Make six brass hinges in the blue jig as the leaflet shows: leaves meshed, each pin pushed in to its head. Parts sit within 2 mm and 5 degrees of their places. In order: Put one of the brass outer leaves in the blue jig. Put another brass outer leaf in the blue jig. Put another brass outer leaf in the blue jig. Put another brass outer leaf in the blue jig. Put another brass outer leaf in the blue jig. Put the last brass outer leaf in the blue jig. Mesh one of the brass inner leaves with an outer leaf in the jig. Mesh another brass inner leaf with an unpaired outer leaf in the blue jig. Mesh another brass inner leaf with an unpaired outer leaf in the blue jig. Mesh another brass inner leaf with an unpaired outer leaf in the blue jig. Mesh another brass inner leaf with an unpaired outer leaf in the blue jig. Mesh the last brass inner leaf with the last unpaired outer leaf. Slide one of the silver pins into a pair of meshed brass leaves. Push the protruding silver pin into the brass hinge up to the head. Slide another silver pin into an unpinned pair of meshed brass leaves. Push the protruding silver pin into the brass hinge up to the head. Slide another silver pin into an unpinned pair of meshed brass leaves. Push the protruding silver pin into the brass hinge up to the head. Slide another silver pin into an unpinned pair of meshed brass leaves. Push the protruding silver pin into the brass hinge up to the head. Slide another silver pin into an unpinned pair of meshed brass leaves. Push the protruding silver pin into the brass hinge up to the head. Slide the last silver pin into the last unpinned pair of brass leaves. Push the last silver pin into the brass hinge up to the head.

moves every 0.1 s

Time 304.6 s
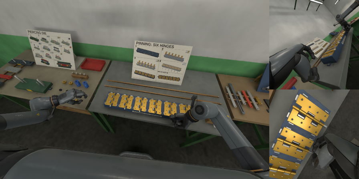C553 R555658304421557521550581469000t517536608i525555609m506544563r486542556e603603216 L418644336556577531433564462015t517476608i526432609m506456575r487460567e373558258 E506554

R500500506
hold
hold
hold
Rt501504499i500496498m500501500
Rt500500501i500499500m500500499
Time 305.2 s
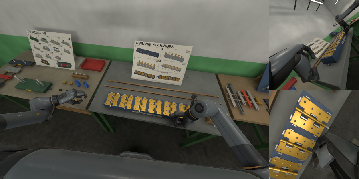C553 R556658306421557522550581469000t517536608i525555609m506544563r486542556e602604218 L418644336556577531433564462015t517476608i526432609m506456575r487460567e373558258 E506554

Rt500499500i500501500m500499500
Rt500498500i500502500m500499500
Rt500497500i500503500
R500500500t500496500i500503500
Ri500504500
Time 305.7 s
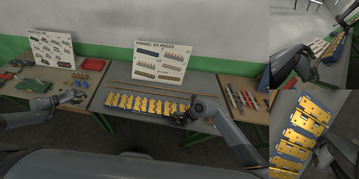C553 R555658306421557522550581469000t517534608i525557609m506543563r486542556e603604218 L418644336556577531433564462015t517476608i526432609m506456575r487460567e374558258 E506554

Ri500504500m500500504r500499504
Rm500501507r500498506
Ri500501500m500501508r500498508
R500500497m500500506
R498500491m500500505r500500504
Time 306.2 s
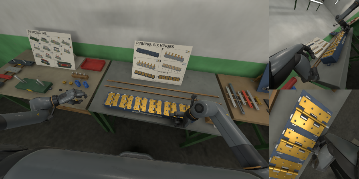C553 R555658306421557522550581469005t517531608i525561609m506544572r487540564e603604217 L418644336556577531433564462015t517476608i526432609m506456575r487460567e374558258 E506554

R496498489
R493495491
R492494497r500500501
R493495503
R496496507499500501500
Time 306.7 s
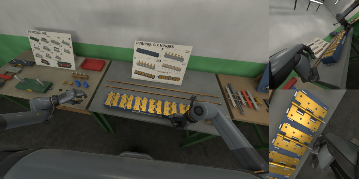C553 R552656303421557522550581469005t517531608i525561609m506544574r487540566e603603216 L418644336556577531433564462015t517476608i526432609m506456575r487460567e374558258 E506554

R499498507
R500499506
R500500504
R501500503
hold
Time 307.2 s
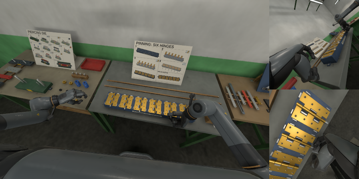C553 R552655305420557521549581468005t517531608i525561609m506544574r487540567e603604219 L418644337556577531433564462015t517476608i526432609m506456575r487460567e373558258 E506554

hold
R503499500500501501500t500499500i500502500
R506496497499502502500
R510494494498505505500i500502499e498499488
R512493491497507508500e496499484
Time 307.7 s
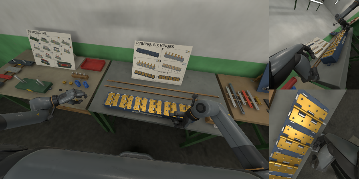C553 R554653304419554524545582465007t517530608i525563609m506544574r487540567e603603216 L418644336556577531433564462015t517476608i526432609m506456575r487460567e374558258 E506554

R514493490495509511500e496499483
R515493491494511512500
R516494492494511513500i500499501
R518494493494511513500
R519494494494512513500
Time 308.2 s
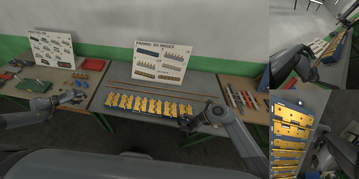C553 R562649300415539535518585450007t517530608i525563609m506544575r487540567e600603207 L418644336556577531433564462015t517476608i526432609m506456575r487460567e374558258 E506554

R520494494494512513500
R521495495493512513500
R522495495493511513500
R523495496494511513500e493504496
R523495497494512514500
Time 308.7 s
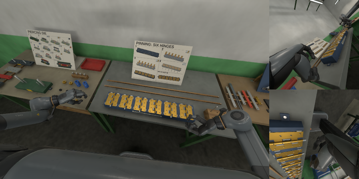C553 R573646298416525549489579440007t517530608i525563609m506544575r487540567e598603203 L418644336556577531433564462015t517476608i526432609m506456575r487460567e374558258 E506554

R523495497494512513500
R524495498494512513500
R524496498494511513500
R525496499494511513500
R525496500494512513500
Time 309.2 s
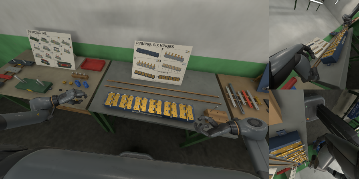C553 R587643297426510566454564438007t517530608i525563609m506544575r487540567e596604203 L418644336556577531433564462015t517476608i526432609m506456575r487460567e373558258 E506554

R524496501494512513500
R524497501494511513500
R524497501494511513500
R523497502493512513500e505498503
R522497503493512513500e505497503
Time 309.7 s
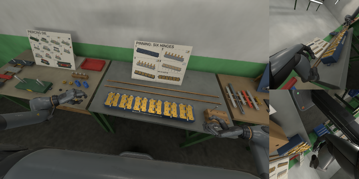C553 R601641298440503580428542445007t517530608i525563609m506544575r487540567e597605206 L418644336556577531433564462015t517476608i526432609m506456575r487460567e373558258 E506554

R522498503494512513500
R521498504494512513500
R520499505494512513500
R519498506494512513500
R517499506494512513500
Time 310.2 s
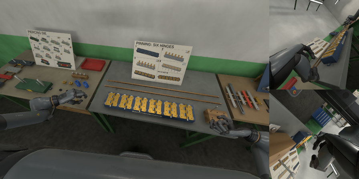C553 R612640301459500591410517460007t517530608i525563609m506544575r487540567e597606209 L418644336556577531433564462015t517476608i526432609m506456575r487460567e373558258 E506554

R516499506494512513500
R515499507494511513500
R514500509494512512500
R511501511494512512500
R509502512494511512500
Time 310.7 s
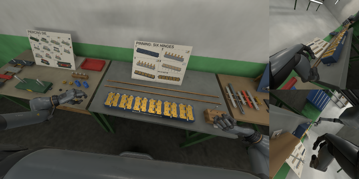C553 R621640305480504598402491480007t517530608i525563609m506544575r487540567e594609211 L418644336556577531433564462015t517476608i526432609m506456575r487460567e373558258 E506554

R507502514495508510500
R505502515497506507500
R503502512498504503500
R502502508499502501500
R501500504
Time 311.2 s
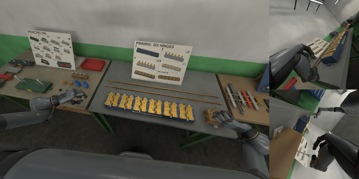C553 R624641311489508599403479490007t517530608i525563609m506544575r487540567e593610215 L418644336556577531433564462015t517476608i526432609m506456575r487460567e373558258 E506554

hold
R500500500
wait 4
R499500504
R498501508500500499500
R498501512
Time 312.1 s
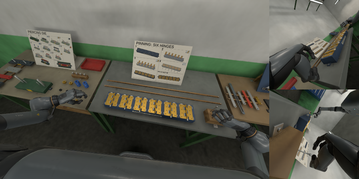C553 R624641313489507599403479491007t517530608i525563609m506544575r487540567e593611217 L418644336556577531433564462015t517476608i526432609m506456575r487460567e373558258 E506554

R498500513499500499500
R499500511
R499500507
hold
hold
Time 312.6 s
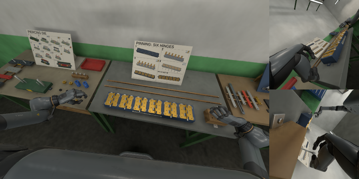C553 R623641319489508599402480491007t517530608i525563609m506544575r487540567e594611219 L418644336556577531433564462015t517476608i526432609m506456575r487460567e373558258 E506554

R500500500
hold
Rt501502500i500497500
Rt501504500i500494500
hold
Rt500503500i499494500
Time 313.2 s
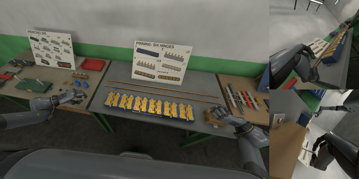C553 R623641319489508599402480491001t518533608i525557609m506544575r487540567e594611219 L418644336556577531433564462015t517476608i526432609m506456575r487460567e373558258 E506554

Rt500503500i500494500
Rt500503500i500494500
Rt500501499i500498499
Rt500501498i500498497
Rt501504497i500495496m500500497r500500497
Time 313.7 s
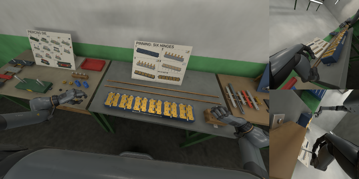C553 R623641319489508599402480491000t517534607i525553609m506544574r487540567e594611219 L418644336556577531433564462015t517476608i526432609m506456575r487460567e373558258 E506554

Rt501506497i500494496
Rm500500497r500500497
Rt501507498i500493497m500500497r500500497
Rm500500497r500500497
Rm500500497r500500497
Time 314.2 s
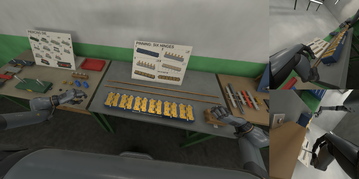C553 R623641319489508599402480491000t517535608i524553610m506544569r487540561e594611219 L418644336556577531433564462015t517476608i526432609m506456575r487460567e373558258 E506554

Rt501507497m500500497r500500497
R500499500
R500495500m500500497r500501497
R500490500
R500481500
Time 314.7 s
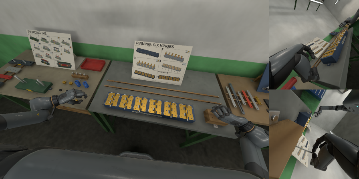C553 R623639319489508599402480491000t517535608i524553610m506544565r487541557e594610218 L418644336556577531433564462015t517476608i526432609m506456575r487460567e373558258 E506554

R500475499i499493495m500501498r500501499
R499475496e498500489
R495478492501499500500
R488484483502498498500
R481489476503496496500
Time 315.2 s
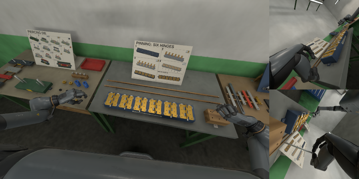C553 R619627313487508599402483489000t517535608i524553609m506545564r487542557e592610210 L418644336556577531433564462015t517476608i526432609m506456575r487460567e373558257 E506554

R475495475504493493500
R472500479505490489500
R471503483506489487500
R470504485507488487500
R469504485507487488500
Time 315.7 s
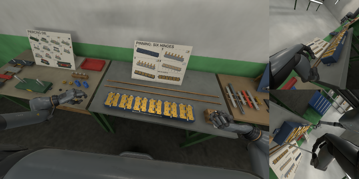C553 R603627303470502595405505470000t517535608i524553609m506545564r487542557e589608200 L418644336556577531433564462015t517476608i526432609m506456575r487460567e373558258 E506554

R468504485506487487500
R468505486506488487500
R467505486506488487500
R467506488506488487500
R467507488507488487500e494497491
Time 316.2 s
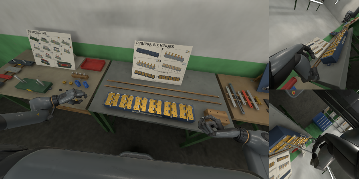C553 R587629297452501588416529454000t517535608i524553609m506545564r487542557e587606193 L418644336556577531433564462015t517476608i526432609m506456575r487460567e373558258 E506554

R467508489507488487500e494498492
R467508490506488487500e496497492
R467508490506488487500
R468509491506488487500
R468510491506488487500
